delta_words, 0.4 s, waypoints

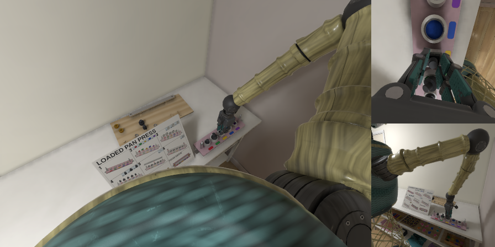R 225 786 518, 0 100 0, 40 0 -91, 24. Base. Head -20 54. Camera 853, 0 81 58, 100 0 0

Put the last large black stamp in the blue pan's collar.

R left 26 up 25 away 6 ccw 1 B500500500 E500500
